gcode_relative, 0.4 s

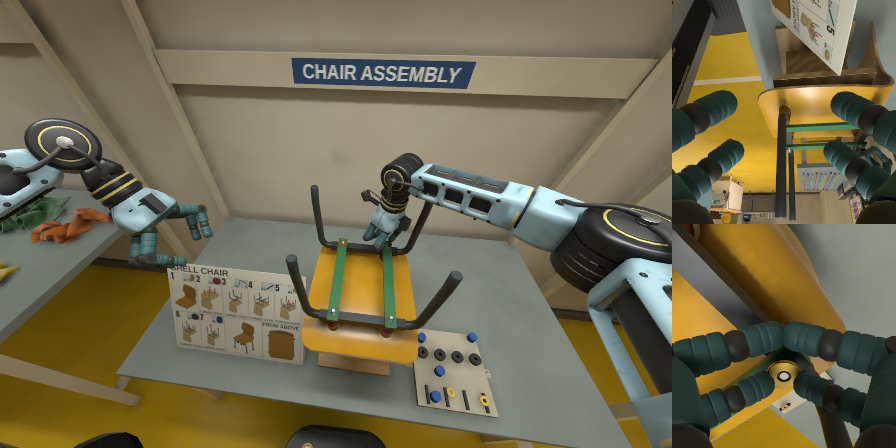R 554 -82 1042, 4 5 -100, 74 -67 0, 0, tips 19 -7 109, 19 6 109, -19 14 109, -19 -14 109. L 386 307 1167, -7 -45 -89, 99 -16 0, 54, tips 19 35 117, 19 -35 118, -19 -35 118, -19 35 118. Base. Camera 136 9 1505, 72 6 -70, 8 -100 0

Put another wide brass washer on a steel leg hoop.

T1 G91 G1 X-0.7 Y-0.1 Z-5.3
